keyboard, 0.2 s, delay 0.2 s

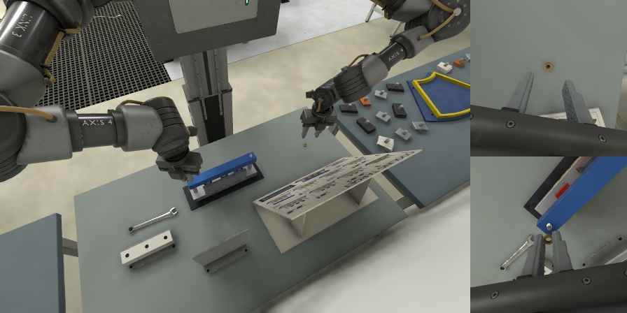R -154 585 290, 0 100 0, 99 0 -14, 12. L 291 663 518, 0 100 0, 100 0 5, 42. Base. Camera 741, -1 85 53, 100 1 0

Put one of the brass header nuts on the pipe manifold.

R> x11
